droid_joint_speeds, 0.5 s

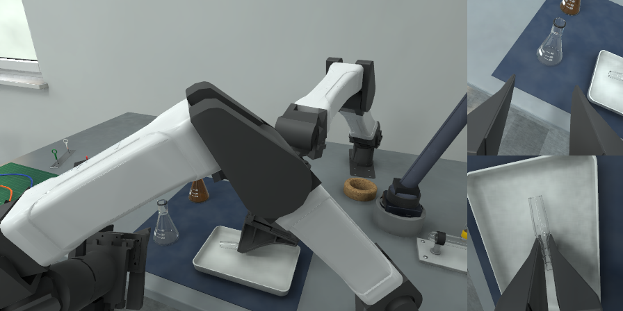R joints 71 53 53 59 97 -108, 302 206 26, 20 20 -96, -2 -98 -21, 9. L joints -28 41 76 85 36 62, 458 328 119, 18 -82 -54, -98 -20 -2, 60. Camera 177 657 441, 27 -86 -43, -95 -30 0

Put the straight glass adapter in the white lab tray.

[0.00, 0.01, 0.01, -0.02, 0.00, 0.00, 0.93, 0.00, 0.00, 0.00, 0.00, 0.00, 0.00, 0.21]
